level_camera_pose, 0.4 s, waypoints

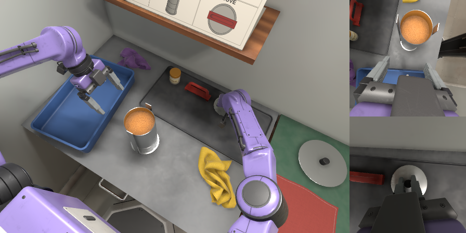R 257 763 452, 14 86 49, 96 0 -27, 20. L -188 575 352, 38 90 -20, -47 0 -88, 94. Base. Camera 798, 4 89 45, 100 -4 0
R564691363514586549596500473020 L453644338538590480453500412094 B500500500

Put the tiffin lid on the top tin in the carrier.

R542663343508587550599500484000
